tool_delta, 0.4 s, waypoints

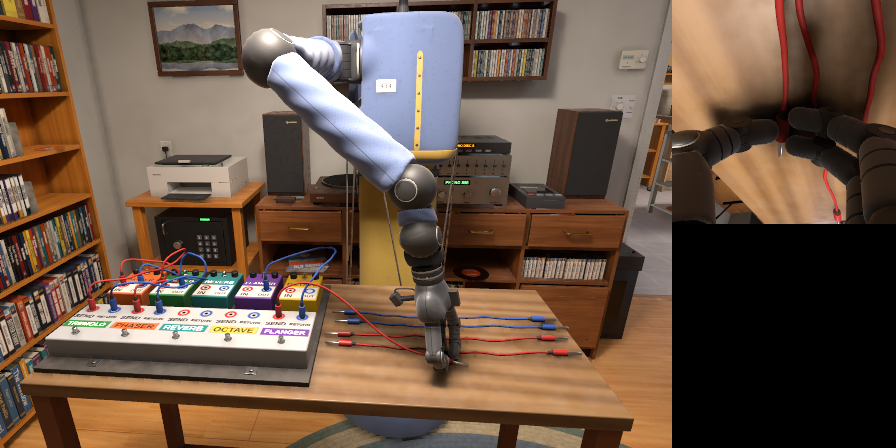R 215 531 686, 23 97 -11, 41 0 91, 7, tips 0 -17 159, 15 13 159, -15 12 160. Base. Camera 537, 0 33 95, 100 1 0

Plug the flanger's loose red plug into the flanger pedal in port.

R498500493500500500493t500515491i500489495m500488494 B500500500
